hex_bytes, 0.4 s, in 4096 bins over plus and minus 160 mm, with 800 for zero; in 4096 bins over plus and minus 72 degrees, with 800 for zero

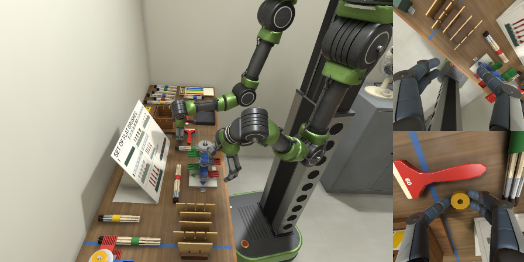R -59 788 1030, 0 100 0, -7 0 -100, 32, tips 0 -23 145, 12 26 147, -12 27 145. L 102 549 543, -10 100 -2, -63 -4 77, 69, tips 0 44 145, 12 -43 146, -12 -43 146. Base. Camera 808, 2 59 81, 100 -4 0

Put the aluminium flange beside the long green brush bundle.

805805774800800800A878007B28148008228098008038115DBCFB79A8087A6880728800800800800800800800800800800800800
